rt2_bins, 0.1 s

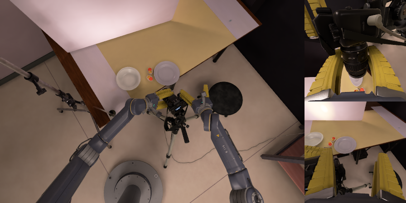R 799 -174 207, 74 46 -49, 50 -86 -6, 110. L 737 -64 126, 55 -72 -42, -60 0 -80, 68. Camera 442 -38 1188, 22 6 -97, 29 -96 1

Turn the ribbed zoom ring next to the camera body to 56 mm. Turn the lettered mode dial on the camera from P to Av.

0 129 129 127 128 128 128 0 128 128 129 121 119 133 115
